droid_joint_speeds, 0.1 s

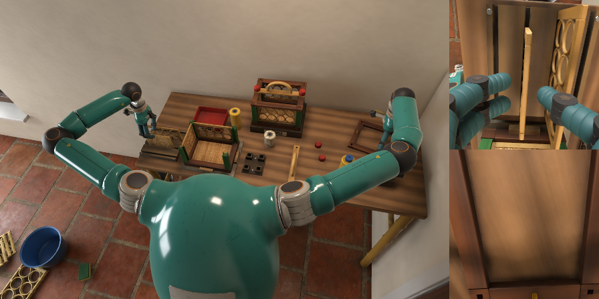R joints 79 87 -67 58 101 -80 14, 511 -604 38, -1 0 -100, 91 -41 0, 126, tips 0 -101 126, 12 102 129, -12 102 129. L joints 98 95 -72 112 -79 85 33, 451 353 130, 0 0 -100, 99 -13 0, 23, tips 0 20 145, 12 -19 146, -12 -19 146. Torso joints 413. Base. Camera -303 -187 1106, 56 18 -81, 13 -98 -13

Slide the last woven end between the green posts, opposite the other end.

[0.00, 0.00, 0.00, 0.00, 0.00, 0.00, 0.00, 0.00, 0.000, 0.000, 0.000, 0.000, 0.000, 0.000, 0.000, 0.000, 0.000, -0.11, -0.05, -0.04, 0.00, -0.09, -0.13, -0.02, 0.89, 0.000, 0.000, 0.000, 0.000, 0.000, 0.000, 0.000, 0.000, 0.000, 0.000, 0.000, 0.000, 0.00]
